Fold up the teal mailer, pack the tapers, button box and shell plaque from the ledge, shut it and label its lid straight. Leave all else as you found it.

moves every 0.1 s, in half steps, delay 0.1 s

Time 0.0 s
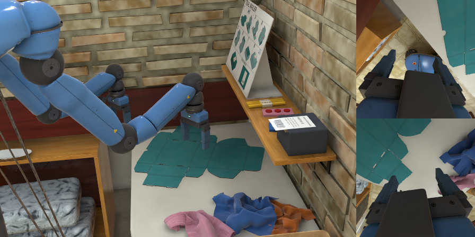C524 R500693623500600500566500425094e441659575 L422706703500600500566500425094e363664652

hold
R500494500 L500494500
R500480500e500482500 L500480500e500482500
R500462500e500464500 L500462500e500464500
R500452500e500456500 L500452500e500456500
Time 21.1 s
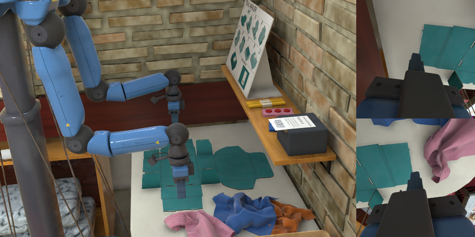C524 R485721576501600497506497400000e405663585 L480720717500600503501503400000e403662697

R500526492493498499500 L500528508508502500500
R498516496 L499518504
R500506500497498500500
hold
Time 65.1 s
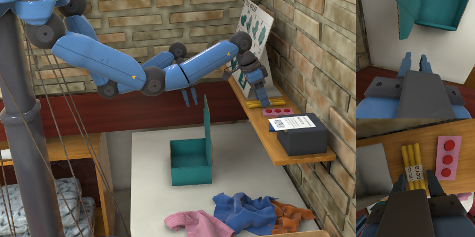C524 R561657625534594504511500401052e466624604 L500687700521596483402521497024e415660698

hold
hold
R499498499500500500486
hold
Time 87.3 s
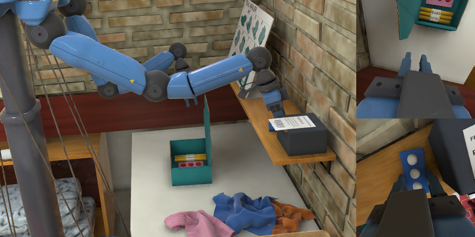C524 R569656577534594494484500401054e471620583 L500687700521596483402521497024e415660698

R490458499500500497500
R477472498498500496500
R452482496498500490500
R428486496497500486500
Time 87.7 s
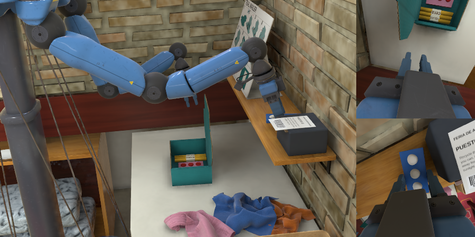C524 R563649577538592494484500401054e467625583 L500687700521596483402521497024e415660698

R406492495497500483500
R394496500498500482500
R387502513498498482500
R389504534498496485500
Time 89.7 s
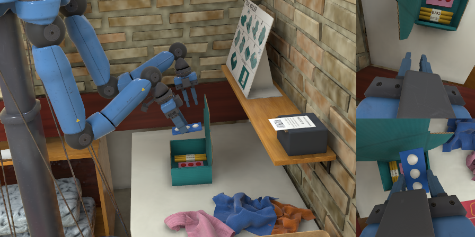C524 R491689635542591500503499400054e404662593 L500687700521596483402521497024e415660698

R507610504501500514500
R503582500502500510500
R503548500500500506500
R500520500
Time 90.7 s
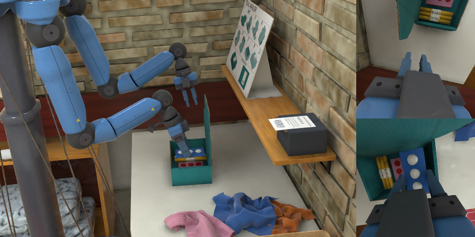C524 R492708635534594500503500400054e404662593 L500687700521596483402521497024e415660698

hold
R501530499
R501564499
R501588499
R501594501
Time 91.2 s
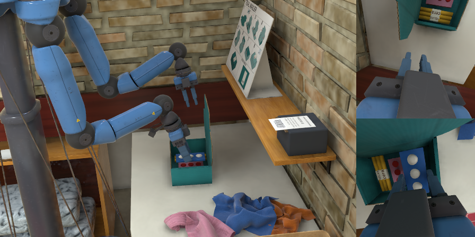C524 R493717635534594500502499400054e404662593 L500687700521596483402521497024e415660698

R501574501
R499542501
R497520500
R499510499500500500510
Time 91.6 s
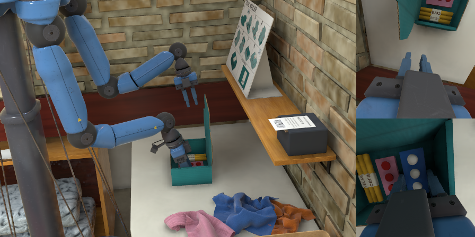C524 R493731635534594500502499400054e405662594 L500687700521596483402521497024e415660698

R500504500500500500507
hold
hold
hold
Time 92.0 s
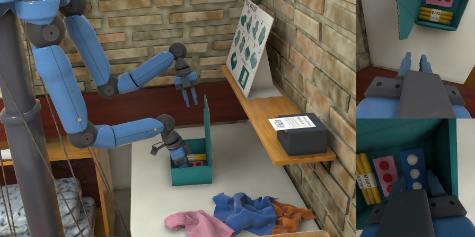C524 R493732635534594500502499400060e406662594 L500687700521596483402521497024e415660698

hold
hold
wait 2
R499470499
R499436499500498500500
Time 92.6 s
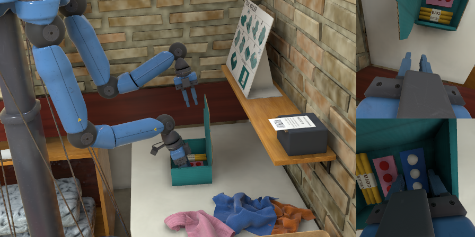C524 R493730635534594500503499400061e405662593 L500687700521596483402521497024e415660698

R497408497500494500500
R498396493497486500463
R502406483494468500500
R506424473492450500500
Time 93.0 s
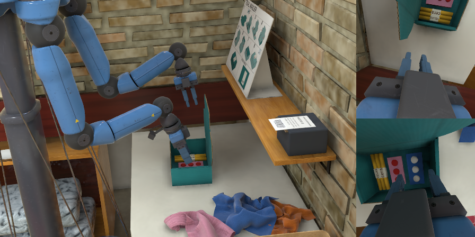C524 R493709633535594503516498401061e403663592 L500687700521596483402521497024e415660698

R509442467492440500500
R510456466492438500500
R509464467492438500500
R507464469490438499500
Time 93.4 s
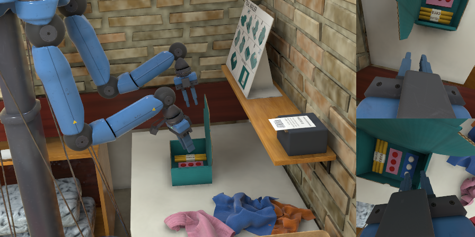C524 R494699627531594512554493416024e404663591 L500687700521596483402521497024e415660698

R506466467490438499500
R506466467490438499500 L500498500
R509466467492438500500 L507496493497500500500
R510466466492438500500 L518494484493502502500
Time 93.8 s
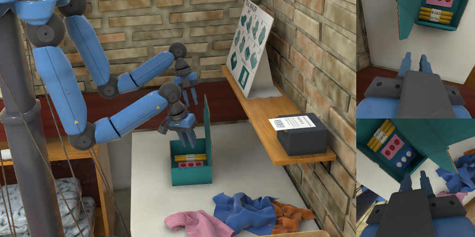C524 R496691619523595520589488456024e409662590 L501686699521596482402521497024e415660698

R517466464492438500500 L527492476490502505500
R527468465493442499500 L532490472490502505500
R547476467500454497500 L533488470489502503500
R563484471507468498500 L532488472487502505500
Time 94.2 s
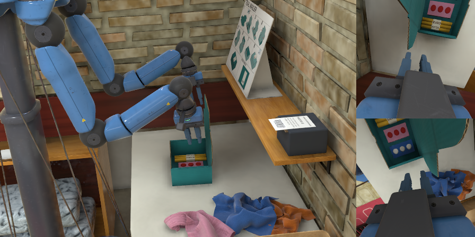C524 R502684611515596525599485496024e420659589 L507685693518595475402517497024e423657698

R563490479510484498500 L525490476490502505500
R552496488510496498500 L516492482493502502500
R530498495 L508494491
hold
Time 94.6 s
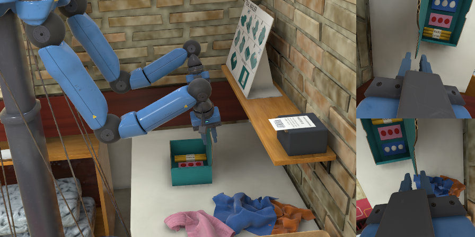C524 R513683608513594532599485503024e429656587 L511683690515594470401515498024e427655698

hold
hold
hold
hold
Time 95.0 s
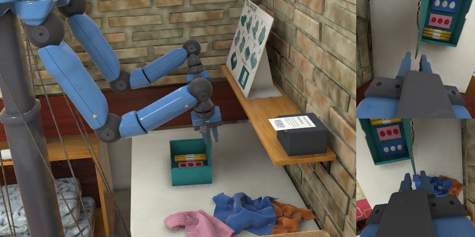C524 R513683608514594532599485502024e430655587 L511683690515594469401515498024e428655698

R502522507499498510500 L498524493500498511500
R502540515499498521500 L497544489499498521500
R503540514499498521500 L500540489499500521500
R502528510501500514476 L501528493499500516476
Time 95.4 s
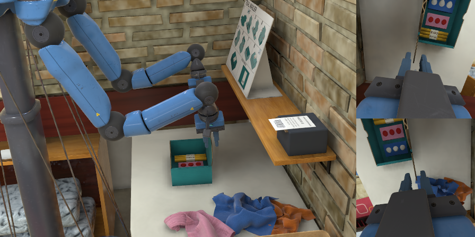C524 R514690610503595531600496504024e435653588 L511690688504595469400504497024e431654698

R499514504499500507500 L501514496
L499502499501500501500
hold
hold
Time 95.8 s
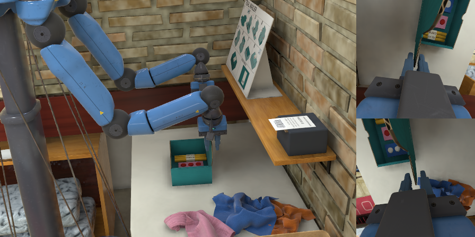C524 R514691611499595531600499504013e436653588 L511692687501595470400500497002e433653698

hold
hold
hold
R500500500501504499500 L499500499500498500500
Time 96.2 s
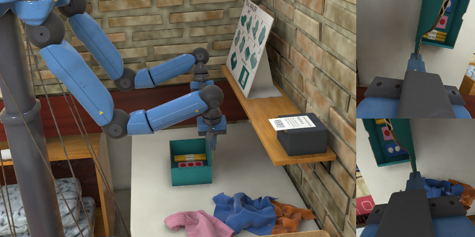C524 R514691611499595531600500504002e436653589 L511692687501595470400500497002e433653698

R494500500501516499500 L493500499500484500500
R487500502501532499500 L486500498500468500500
R479500505501550499500 L479500494500450500500
R473500508501562501500 L473500491499438501500
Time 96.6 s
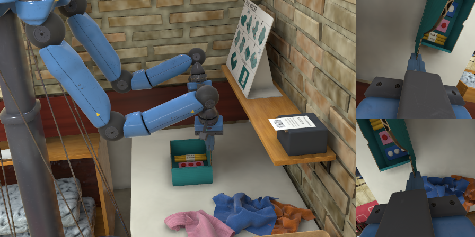C524 R511691611507595530598499480002e430656588 L509692687509595471403501474002e426656697

R471500511501568501500 L471500487499432501500
R472500515500572500500 L475500483499428501500
R477500519500574500500 L477500478499426501500
R478500523500574500500 L478500477499426501500
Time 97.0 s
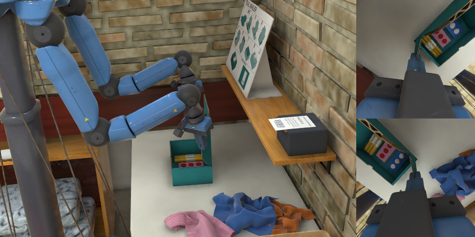C524 R505691614522595523574499433002e417660590 L503692684523595479431500428002e414660694

R481500526500572500500 L483500474500428500500
R484500526500572500500 L488500472500428500500
R488500527500568500500 L490500472499432501500
R492502526501562499500 L492500473499438499500
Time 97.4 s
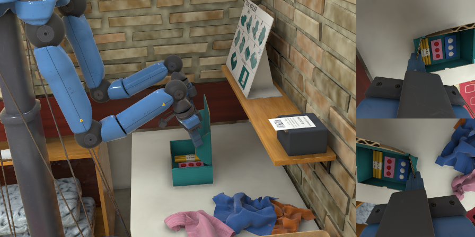C524 R502691620530595508528499404002e412661592 L500692678531595494479500402002e407662692

R488504522504550490500 L489504476498448490500
R481510515503538479500 L484510482496462480500
R468522508504522463500 L468522490497480465500
R459532503502508450500 L457532496500494450500
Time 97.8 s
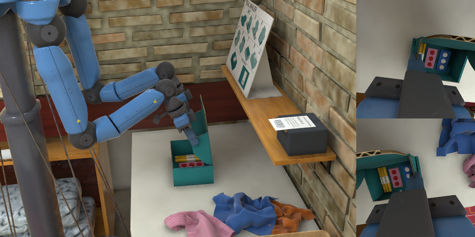C524 R498694623547588500498501400002e401663590 L497694674547588503508499400002e394663693

R456538497501500443500 L455538499501500443500
R462540497501500443500 L460542501501500443500
R470542497499500448500 L470542503501500449500
R480540498500500453500 L479540502501500455500
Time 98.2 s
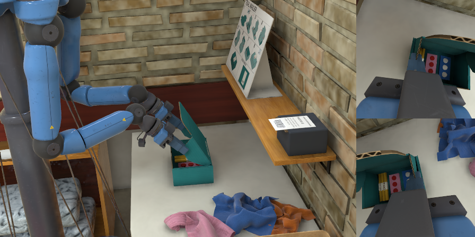C524 R490702623579561501499503400002e379662576 L488702674579561505508497400002e369660703

R486538498501500460500 L486538501501500460500
R489532498500502467500 L486534501500500467500
R492522500501500479500 L487524499499500477500
R496510499501500490500 L493512499
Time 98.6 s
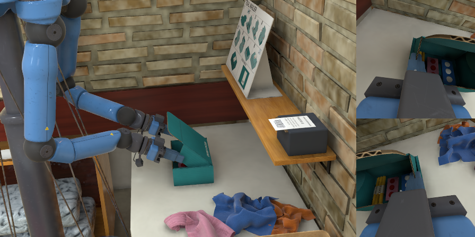C524 R487709623592540502500504400002e377661571 L486709674592540505507496400002e366659708

R500502500
hold
hold
L500502500500502500516
hold
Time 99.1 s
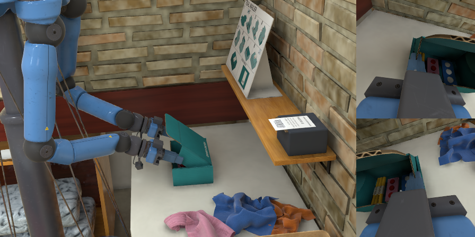C524 R487709623592539502500504400002e377661571 L485709674592539505507496400002e366659708

hold
hold
hold
L482490499
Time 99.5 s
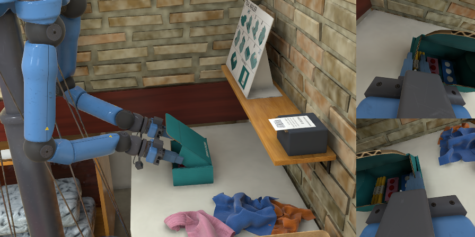C524 R487709623592539502500504400002e377661571 L485709674592539504506496400018e366659708

L452478499
L446476499
L462482500
L482490502500500503500
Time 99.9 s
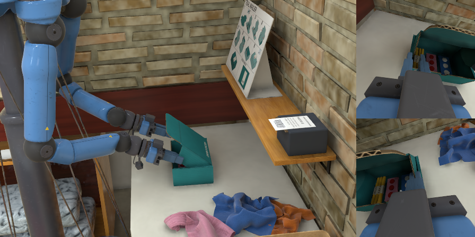C524 R487709623592539501500504400002e377661571 L476705674592539504506496400018e361656716

L493494505500500503512
L502496518502500510500
L507494537501502520500
L509492546501504525500
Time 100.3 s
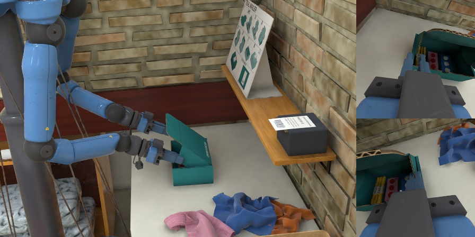C524 R487709623592539501500504400002e377661571 L476704678588547504506497400027e356655713

L513488548502502527536
L523488543503502530500
L531492540501504534500
L545496528500504541500
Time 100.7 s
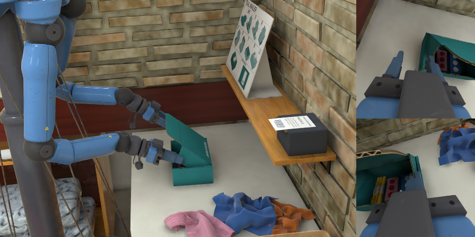C524 R487709623592539501500504400002e377661571 L480702688575566503505499400063e357657699

L561496510499504548500
L575498496499502554500
L584498488499500557500
L581498480499500557500
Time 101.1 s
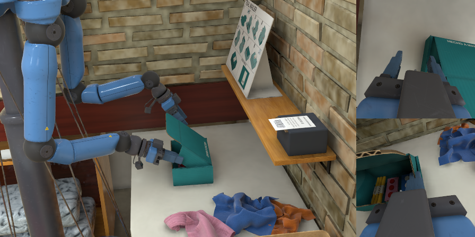C524 R487709623592539501500504400002e377661571 L496701688545589501503500400063e391663694

L568496473499500551500
L548496460499500540500
L526498442500500530500
L510504422499500521500
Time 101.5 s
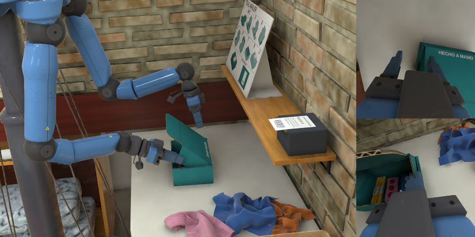C524 R487709623592539501500504400002e377661571 L507701680515599500503500400063e420658690

L499508401499500518500
L495512391501500517500
L495516397499500516500
L494516421498500511500
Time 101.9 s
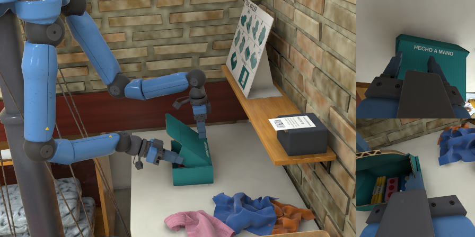C524 R487709623592539501500504400002e377661571 L507704657502600501503500400063e430653681

L496512461
R500498500500500500516 L497512489499500501500
L499516499
R494498500 L500514500
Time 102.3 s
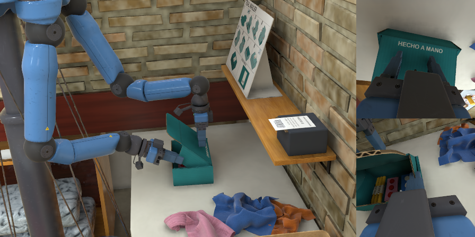C524 R487709623592539501500503400002e377661571 L506706652500600500503500400063e431652679

R484492499 L497514500
R470486500 L497512500
R450478500 L499508501
R446478482497500509522
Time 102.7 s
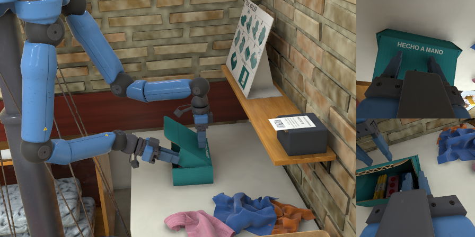C524 R480706623592539501500503400018e375659566 L506708652499600500503500400063e431652679

R461484445490500529500
R473490426482498543534 L499506501
R473494447476488543500 L496510502
R471500476470474538500 L493514502
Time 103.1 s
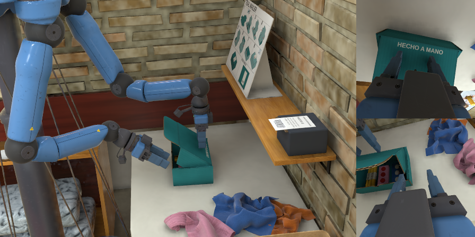C524 R472703611578562498504492400066e364655563 L506708652500600500503500400063e431652679

R467504494466464537500 L490520502
R465508503463460537500 L489526500
R464510510462456535500 L489530500
R465510514463454534500 L492530500
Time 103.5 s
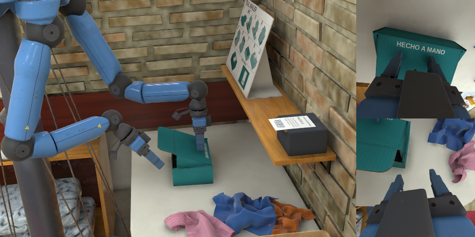C524 R464705611559581499538471412066e364656566 L504712652500600500503500400063e429653679

R468510520466452531500 L496526502
R473512529467450530500 L499522501
R478512545470446527500 L499514501
R485512560474444525500
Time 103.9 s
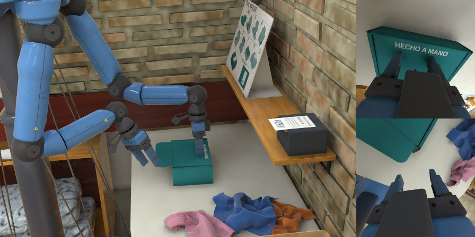C524 R458707617541591497574465442066e372659569 L503715652500600500503500400063e429654680

R493514572481440523500
R497516582485438522500
R497518582488440519500
R497518574489446517500
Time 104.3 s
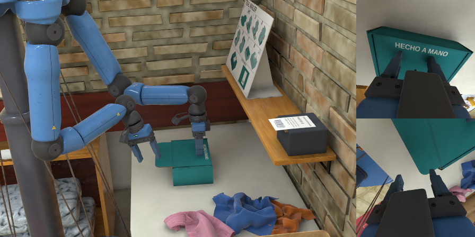C524 R456711634527596500595474486066e385663578 L503715652499600500503500400063e429654680

R497518547492466512500
R501518523497484506500
R499522507
R500526500
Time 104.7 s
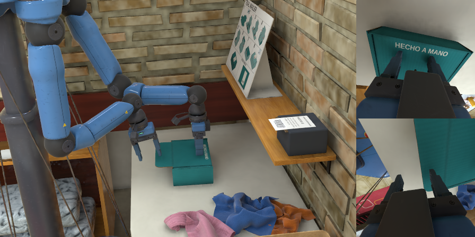C524 R456715641521598501598479503066e390663582 L503715652500600500503500400063e429654680

R503528500
R506530500500500500500
R508528500
R511524500
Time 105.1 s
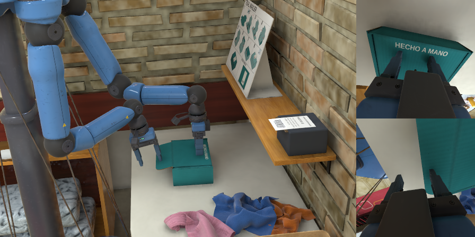C524 R456720641521598501598479503066e390663582 L503715652500600500503500400063e429654680

R517522499
R517518499
R514512499
R506502500 L499504501
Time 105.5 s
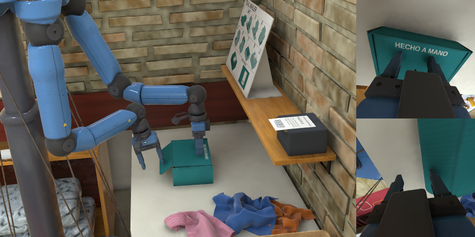C524 R459724641521598501598479504065e391663584 L503715652500600500503500400063e429654680

R487482499500500503500 L499496501
R469468498500500506500 L511486502500500497500
R455468499499500507500 L551484501501500490500
R452474499500500508500 L577490503501500487500
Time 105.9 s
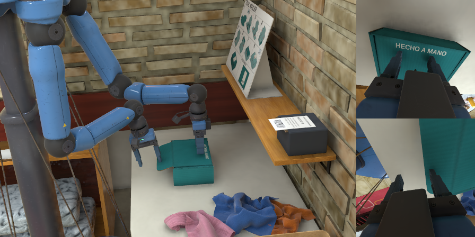C524 R453719641518598501598482504066e389663581 L508713652503600500503500400063e431652679

R457488499500500508500 L568504503500500492500
R466500498 L544522503
R482502499 L518536501
L500538500
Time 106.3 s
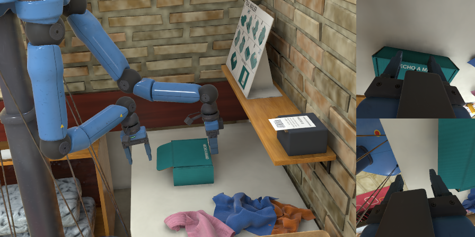C524 R446717641514599501599486504066e387663578 L518717652506600500503500400063e440647677

L494524500
hold
hold
hold
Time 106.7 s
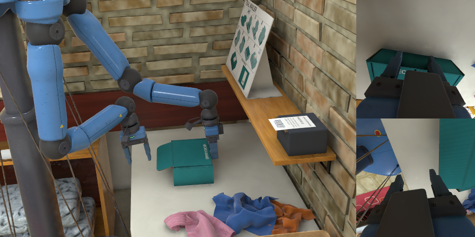C524 R446717641514599501599486504066e387663578 L518721652506600500503500400063e439647677

R513518501
R525534499
R525532499
R518524501
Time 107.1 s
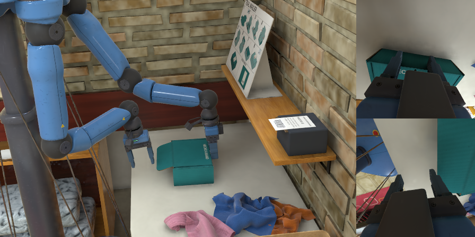C524 R450723641514599501599486504066e388663580 L518721652507600500503500400063e439647677

R516520501
R516516501
R517504499
R518488501 L499500499
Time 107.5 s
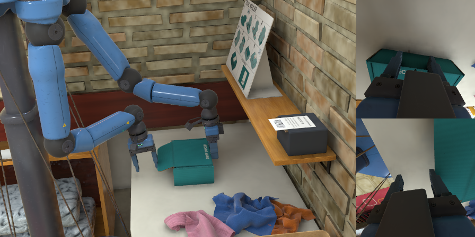C524 R453726641514599501599486504065e390663582 L518720652507600500503500400063e440647677

R524476503
R530470503
R538466503
R544464503
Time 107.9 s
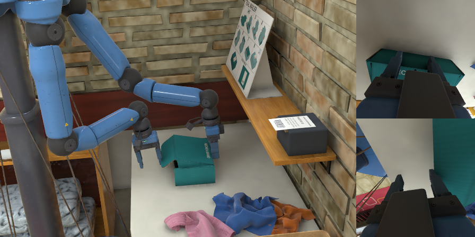C524 R458721641514599501599486504065e392663585 L519720652507600500503500400063e440647677

R547464503
R547468503
R541478503
R534490502
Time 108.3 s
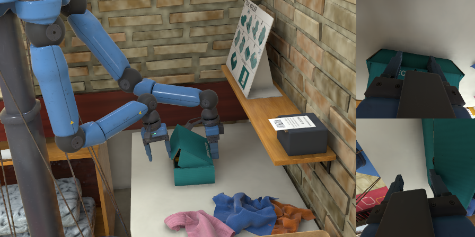C524 R468715641514599501599486503066e398663590 L518721652507600500503500400063e440647677

R528500502
R521508501
R511516502
R501522501
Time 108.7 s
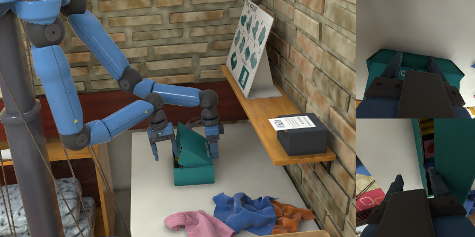C524 R472716641514599501599486503066e401663592 L518721652507600500503500400063e440647677

R494522500
R490518499 L497496500
R493512499 L501478499
L506456500
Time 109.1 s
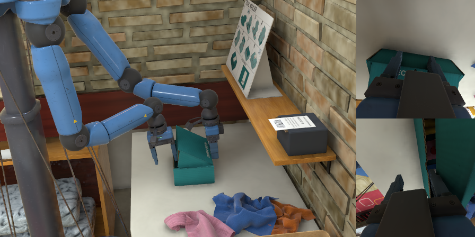C524 R471720641515599501599485503066e400663591 L518719652507600500503500400063e440647677

L493436499
L470432500
L448456498500500508500
L436486498501500514500
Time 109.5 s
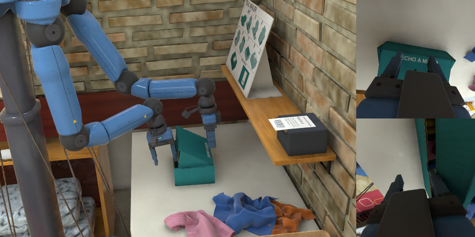C524 R471720641515599501599485504066e400663591 L513706652505600500503500400063e434651678

L455512499500500511500
L482526499
L493524499
L493516499
